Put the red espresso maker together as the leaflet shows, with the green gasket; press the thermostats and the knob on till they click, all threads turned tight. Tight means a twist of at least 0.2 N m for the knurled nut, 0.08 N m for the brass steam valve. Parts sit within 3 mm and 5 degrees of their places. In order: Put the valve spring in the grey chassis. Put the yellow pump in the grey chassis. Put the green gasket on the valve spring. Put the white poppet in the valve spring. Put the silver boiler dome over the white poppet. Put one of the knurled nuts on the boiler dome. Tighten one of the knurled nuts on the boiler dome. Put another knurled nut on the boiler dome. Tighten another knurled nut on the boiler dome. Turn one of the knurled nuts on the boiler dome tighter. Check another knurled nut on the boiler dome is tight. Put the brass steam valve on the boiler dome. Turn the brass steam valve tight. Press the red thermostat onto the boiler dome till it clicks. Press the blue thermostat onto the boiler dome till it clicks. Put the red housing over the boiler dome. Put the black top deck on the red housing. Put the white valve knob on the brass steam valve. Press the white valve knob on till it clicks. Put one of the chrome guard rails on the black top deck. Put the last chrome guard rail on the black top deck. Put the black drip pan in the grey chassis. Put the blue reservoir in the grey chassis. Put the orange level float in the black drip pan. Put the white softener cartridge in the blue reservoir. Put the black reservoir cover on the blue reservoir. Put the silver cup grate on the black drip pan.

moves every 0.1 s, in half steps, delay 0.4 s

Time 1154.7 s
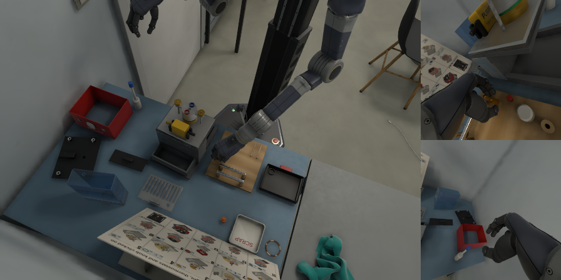C561 R452663446478597486418474448030t515524624i524569626m507569625r490540566l479539560e514677511 L523753373493600498592507538021t515472624i524435625m506435625r490460566l478461559e611678424

Lt500495500i499505500m500506500
Lt500496500i500505500m500500499
Lt500499500i500505500m500500499
Lt500495498i500502499m500504498
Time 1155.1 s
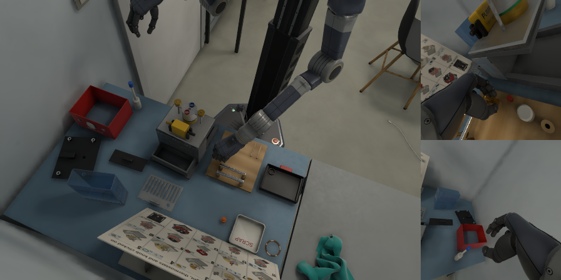C561 R452663446478597486418474448030t515524624i524569626m507569625r490540566l479539560e514677511 L523753373493600498592507538011t515468625i524442625m506442626r490460566l478461559e611678424

Lt501490497i499503498m500508498r500500498l501500499
Lt501487496i499503498r500500497l501500497
hold
Lm499507497r500500497
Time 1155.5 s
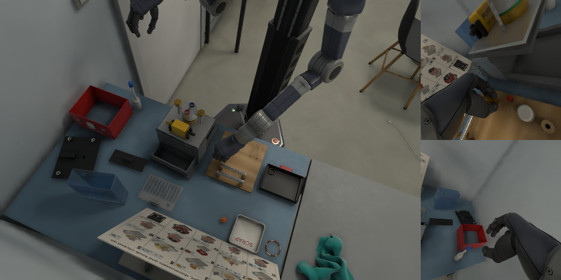C561 R452663446478597486418474448030t515524624i524569626m507569625r490540566l479539560e514677511 L523753373493600498592507538009t515467625i524446626m506442625r490460566l478461559e611678424

Li499504499r500500497l501500498
Lm499508496l501499498
Li498505498r500500497l500499498
Lt501488496l500500498e506498490
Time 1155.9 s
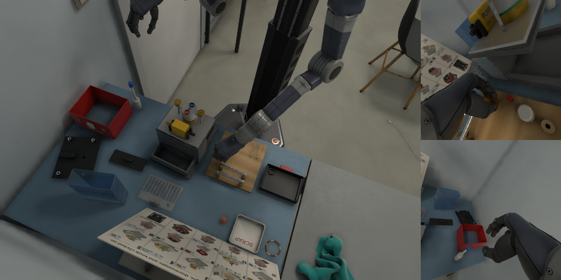C561 R452663446478597486418474448030t515524624i524569626m507569625r490540566l479539560e514677511 L523753373493600498592507538007t515466624i524445625m507443626r490460563l479460556e611678424

Lr500499497l500500498e512496477
Lt501487496l500499498e516494468
Le518490462
Lr499499499l500499499e518488460
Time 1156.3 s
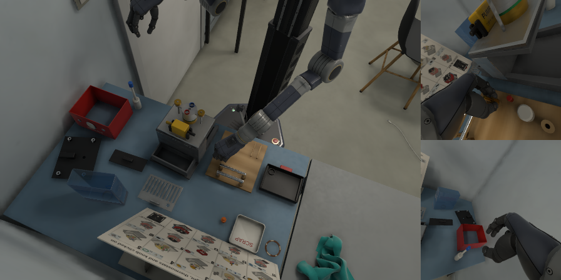C561 R452663446478597486418474448030t515524624i524569626m507569625r490540566l479539560e514677511 L523753374493600498592507538007t515466625i523446625m506443626r490460560l479460554e612678424

Le516486456
Le515484457
Lr500499499
hold
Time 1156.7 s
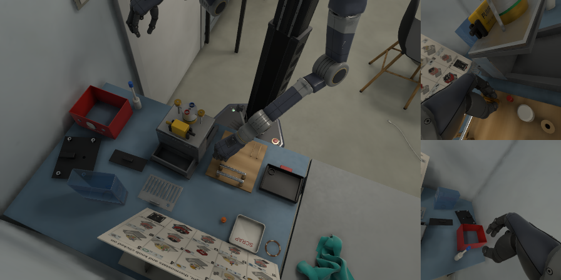C561 R452663446478597486418474448030t515524624i524569626m507569625r490540566l479539560e514677511 L523753373493600498592507538007t516466624i523445625m506443626r490459557l479459552e615676416

hold
L501472502e509498500
L501442502
L503416501
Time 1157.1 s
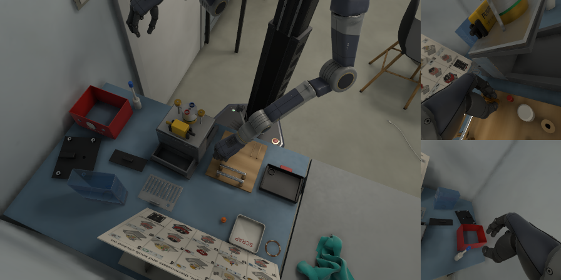C561 R452663446478597486418474448030t515524624i524569626m507569625r490540566l479539560e514677511 L523753373493600498592507538007t516466624i523445625m506443626r490458556l478459551e617674411

L502400503t500486496r500499499l500500499
L501394502500502500500t500485495i499506498m499508496
L499392503
L498392504500504500500
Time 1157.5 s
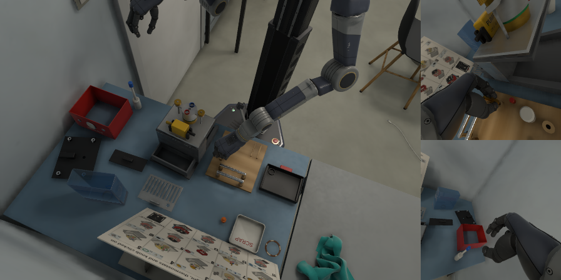C561 R452663446478597486418474448030t515524624i524569626m507569625r490540566l479539560e514677511 L523742373493600497592507538007t516466624i523445625m506443626r490458556l478459551e621674413

L493394508e501488465
L484396516502504499500
L474404526
L455424542500502500500
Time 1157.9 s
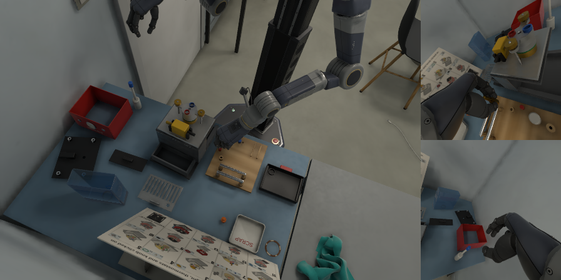C561 R452663446478597486418474448030t515524624i524569626m507569625r490540566l479539560e514677511 L523718374493600497593508536006t515466624i523445625m506443626r490457555l478459551e624672412

L438446556500504500500
L427464567500504500500e433486455
L424476569e426484459
L423484571498502501500e421482467
